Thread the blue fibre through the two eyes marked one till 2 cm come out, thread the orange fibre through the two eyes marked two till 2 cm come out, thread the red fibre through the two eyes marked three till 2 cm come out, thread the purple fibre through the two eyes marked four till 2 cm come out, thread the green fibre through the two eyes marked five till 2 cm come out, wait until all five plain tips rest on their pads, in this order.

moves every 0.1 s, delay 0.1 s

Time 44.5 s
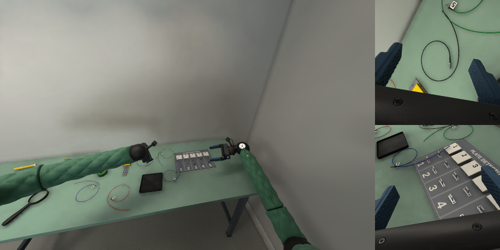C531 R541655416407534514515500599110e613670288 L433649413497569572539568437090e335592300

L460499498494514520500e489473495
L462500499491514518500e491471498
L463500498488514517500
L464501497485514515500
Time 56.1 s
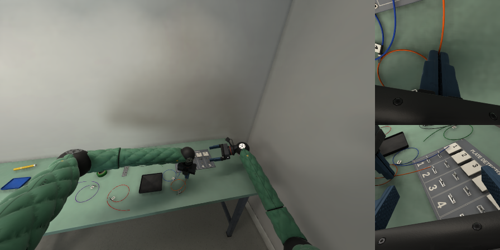C531 R540655416407534514515500599110e612670287 L500679385499600506595503470002e385595339

L503505499
hold
hold
hold
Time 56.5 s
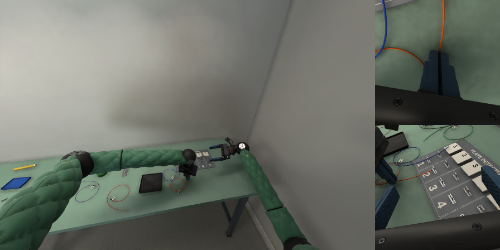C531 R540655416407534514515500599110e612670287 L501683385499600506595503470002e386598339

L500498499
hold
L499498500
hold
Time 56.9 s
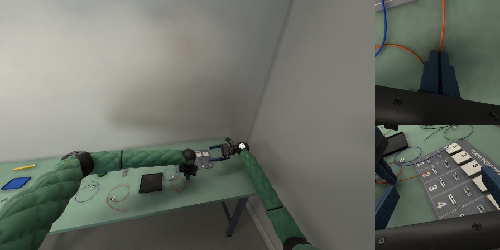C531 R540655416407534514515500599110e612670287 L501683385499600506595503470002e387598340

hold
L499499498
hold
hold
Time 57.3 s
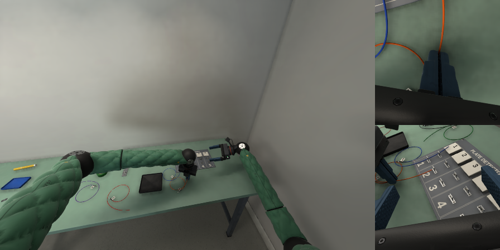C531 R540655416407534514515500599110e612670287 L501683385499600506595503470002e386597339

hold
hold
L499500501502499500500
L499501502504499500500
L499501502
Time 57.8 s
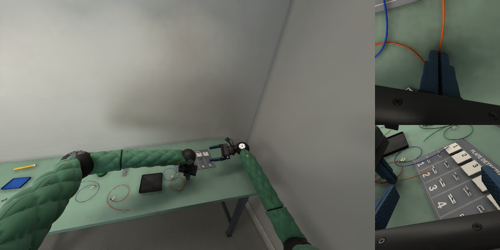C531 R540655416407534514515500599110e612670287 L501683386499600507595503470002e386598339

L499499502
L498498504
L498498505
L497499508
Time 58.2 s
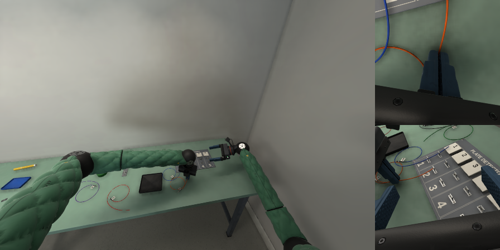C531 R540655416407534514515500599110e612670287 L501683388499600509595504471002e386598339

L497499510
L496498512
L496498513
L497498510
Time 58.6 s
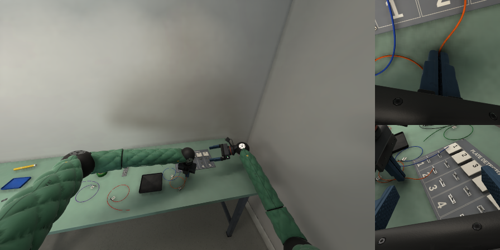C531 R540655416407534514515500599110e612670287 L500683392499600509595504471002e387597340

L498498508
hold
hold
L499499499
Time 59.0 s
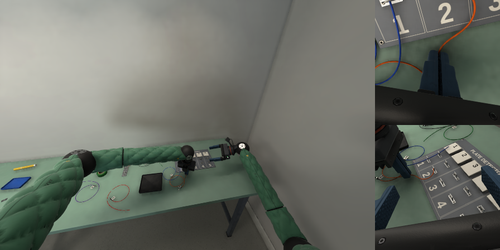C531 R540655416407534514515500599110e612670287 L499683396499600509595504470002e388597340

hold
hold
hold
hold
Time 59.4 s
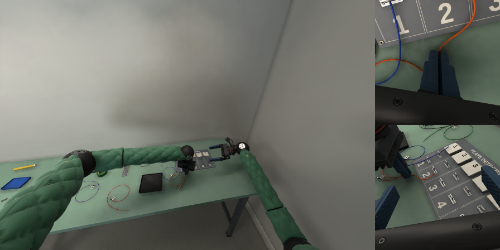C531 R540655416407534514515500599110e612670287 L499683396499600509595504470002e388597340

L499499499
hold
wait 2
L500498494
L500498490
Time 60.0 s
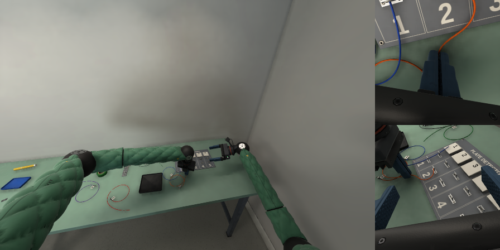C531 R540655416407534514515500599110e612670287 L499683396499600509595504471002e388597340

L501499486
L502499484
L503499483
L503498484
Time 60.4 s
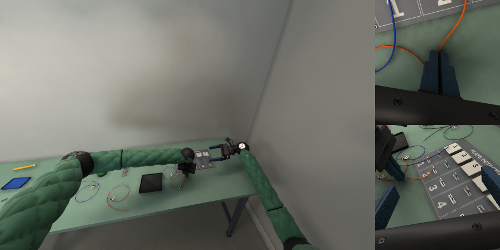C531 R540655416407534514515500599110e612670287 L500683390499600509595504471002e387598339

L502499488
L501499491
hold
L500498498
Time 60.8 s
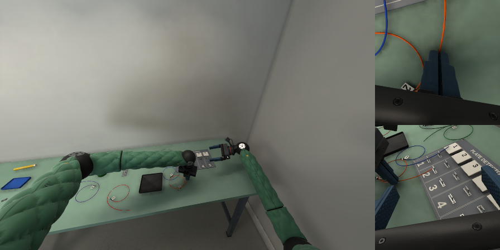C531 R540655416407534514515500599110e612670287 L501684386499600510595504471002e386599339

hold
hold
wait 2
R501488502500500498500
R501476506500500496500
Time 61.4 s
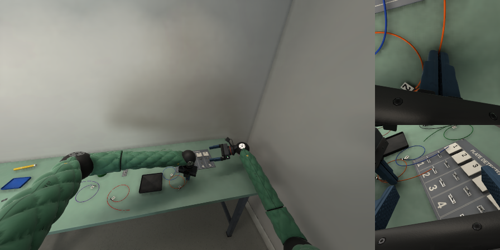C531 R540655416407534514515500599110e612670287 L501683386499600509595504471002e386599339

R497465509499500495500
R490457510499500493500e502482535 L499499499
R482454509499500492500e497482538
R475458507499500493500 Le504500502
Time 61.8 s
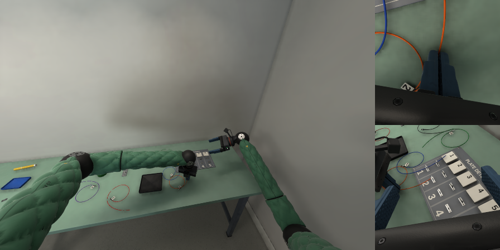C531 R538640420410542513515500599110e615664297 L501683386499600509595504471002e386598339

R476467504499500494500
R480477502500500495500
R489487500
hold
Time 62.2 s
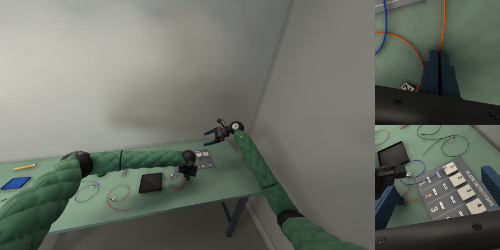C531 R529627422414550513515500599110e614657308 L501683385499600509595504471002e386598339

hold
hold
hold
hold
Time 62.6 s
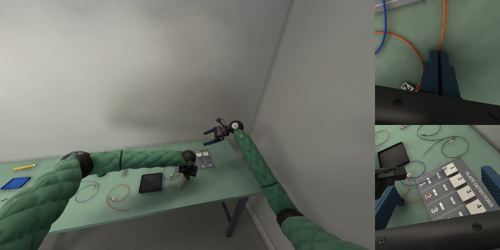C531 R529627422414550513515500599110e614657309 L501683386499600509595504471002e386598339

R497498498
R497498498
hold
hold
L499497499497499500500
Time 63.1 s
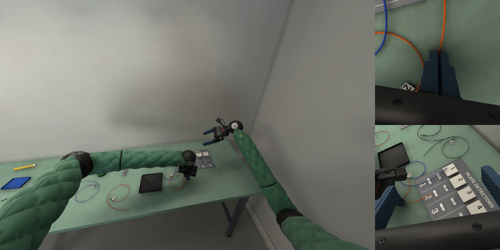C531 R528627422414550513515500599110e614657309 L501683386499600509595504471002e386598339

L499496500494498499500
L499496501495499499500
hold
L499498501
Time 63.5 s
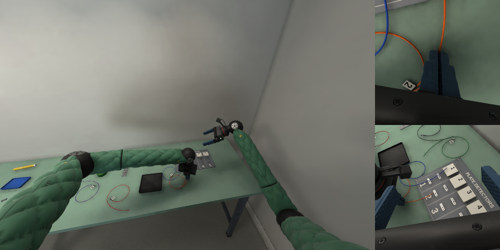C531 R528627422414550513515500599110e614657309 L501683386499600503596502472002e387598339

L499498502
L498498503
L498499505
L497499508
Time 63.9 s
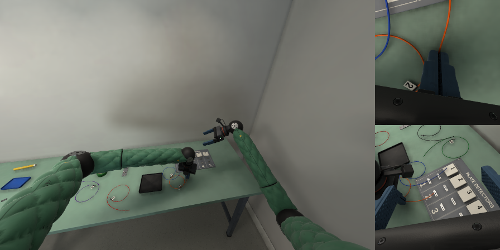C531 R528627422414550513515500599110e614657309 L500682388499600503596502472002e387598339

L497498510
L496498512
L496498513
L497498511
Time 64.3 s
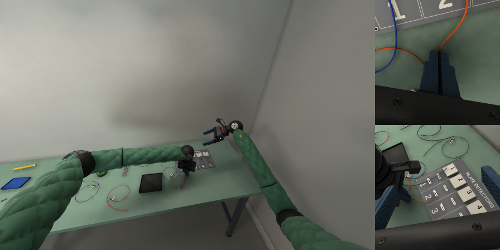C531 R528627422414550513515500599110e614657309 L500682392499600503596502472002e388597340

L498498508
hold
hold
hold
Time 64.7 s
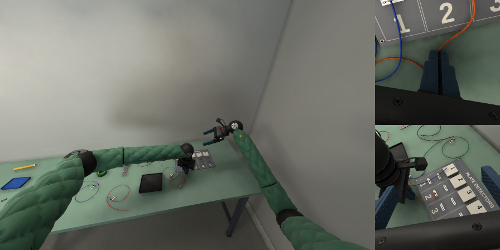C531 R528627422414550513515500599110e614657309 L499682396499600503596502472002e388597340

R507506497500500502500 L499499499
R515515496500500504500
R522526494501500505500
R525534493502500507500e499515475
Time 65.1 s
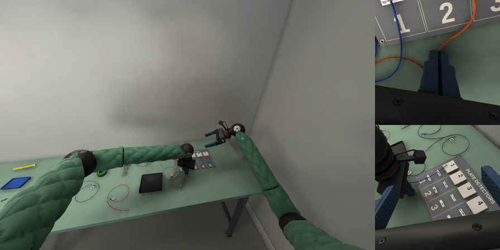C531 R533632421412546513515500599110e615659306 L499682396499600503596502472002e389597340

R520541489501500508500e493519472
R512542487501500507500e490519474
R503535488501500505500
R498524491500500504500
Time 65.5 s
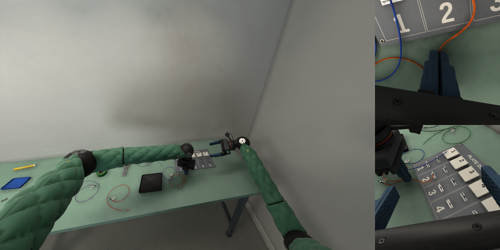C531 R540650417408537513514500599110e614666292 L499682396499600503596502472002e388597340

R497513494500500502500
hold
hold
hold
hold
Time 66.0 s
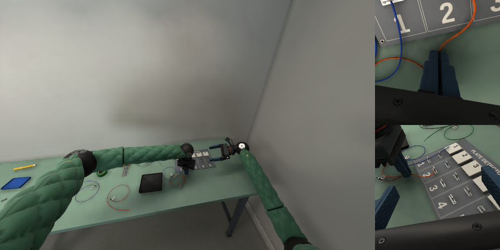C531 R540655415407534514514500599110e613669287 L499682396499600503596502472002e388597340

hold
L500498495
L500498490
L501499486
L502499484
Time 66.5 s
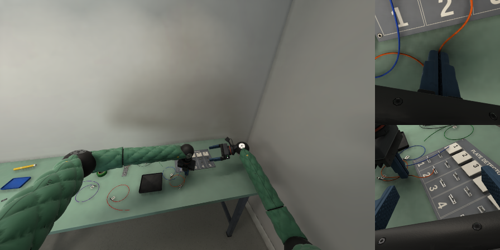C531 R540655415407534513514500599110e613669287 L499682393499600503596502472002e388597340

L503499484
L503499485
L502499488
L502498491e503500501
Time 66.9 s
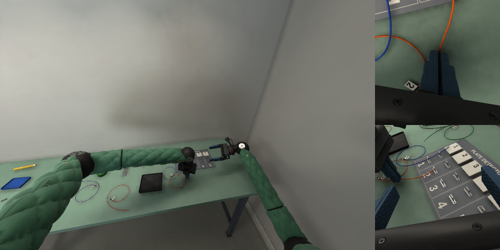C531 R540655416407534514514500599110e613669288 L500683387499600503596502472002e387598339

L501498495
hold
L499499498
hold
R500497499
R501488502500500499500
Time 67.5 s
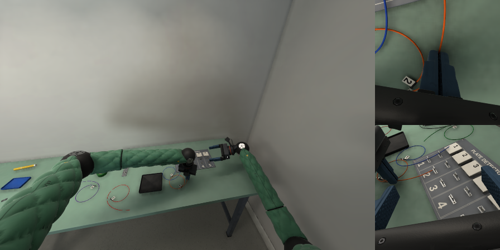C531 R540655416407534513514500599110e613669288 L501683386499600503596502472002e386598339

R501477506500500497500
R497465509500500494500e503486529
R490456511499500493500e501482536
R481455509499500492500e498480538
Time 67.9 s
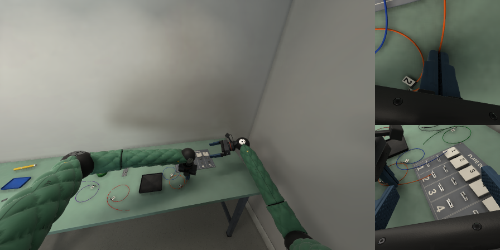C531 R540647418409538513514500599110e615666293 L501683386499600503596502472002e386598339

R475459506499500492500e494481536
R476467504499500494500
R481477502500500496500
R488487500
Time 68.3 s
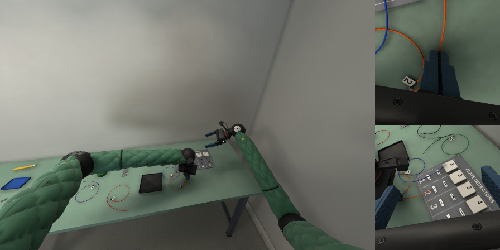C531 R531630422413548513515500599110e614658306 L501683385499600503596502472002e387598339

hold
hold
hold
L498499500502500500500
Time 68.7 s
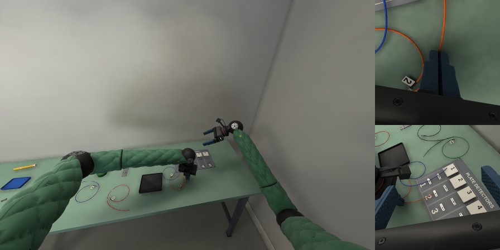C531 R528627422414549513514500599110e614657309 L501683385499600503596502472002e387598339

L498500501503501500500
L498499501502501500500
L498499502
L498499504
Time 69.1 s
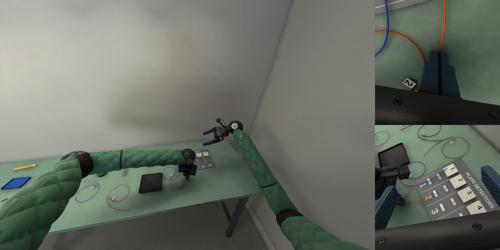C531 R528627422414549513514500599110e614657309 L501683386499600506596503471002e386598339

L498498505
L497498507
L497498510
L497498512
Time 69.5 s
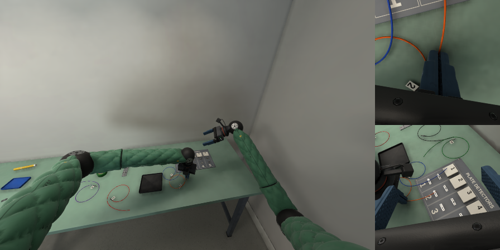C531 R528627422414549513514500599110e614657309 L500683389499600506596503471002e386597339

L497498513
L497499511
L497499508
L498498503
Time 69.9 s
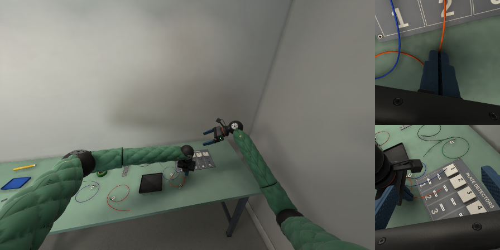C531 R528627422414549513514500599110e614657309 L499683394499600506596503471002e388597340

L499498500
hold
hold
R507506497500500501500
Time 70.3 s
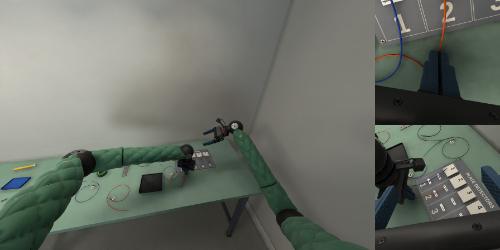C531 R528627422414549513514500599110e614657309 L499683396499600506596503471002e388597340

R515515496500500503500
R523526494501500505500
R525533492502500507500e499516475
R519540489501500508500e493520472
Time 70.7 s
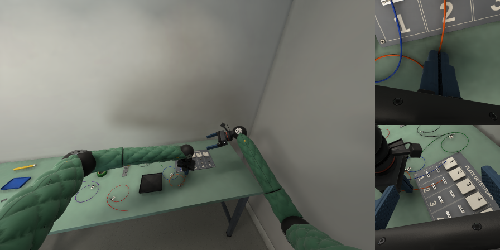C531 R536636421411545513514500599110e616660303 L499683396499600506596503471002e388597340

R512543487501500508500e490519473
R504535488501500506500e490515480
R498525491500500504500e490511488
R497513494e492505497
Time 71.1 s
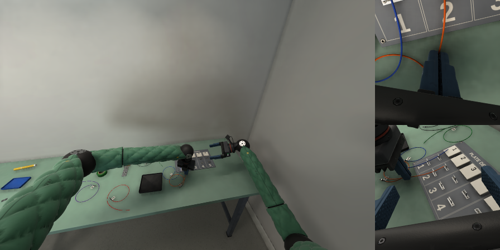C531 R540651417407535513514500599110e614668290 L498683396499600506596503471002e388597340

hold
hold
hold
hold
hold
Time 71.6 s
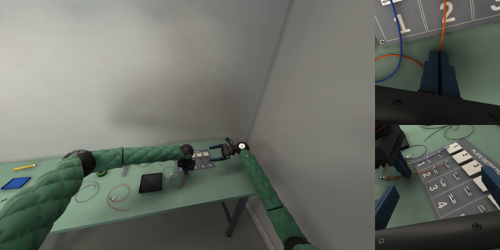C531 R540655415407534513514500599110e612669287 L499683396499600506596503471002e388597340

R499498499 L499498501501500500500
L500498503502499500500
L500498504
L500499505500499500500
L501499509501496500500
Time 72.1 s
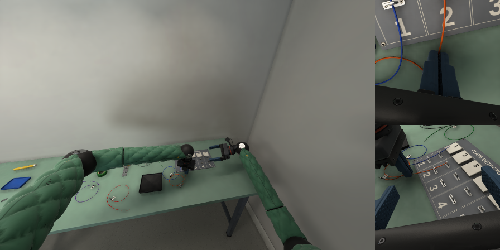C531 R540655416407534513514500599110e613669288 L499683397499600508596503472002e388597341

L502499512502493500500
L503499517502489499500
L504499519501487499500
L503498517500488499500
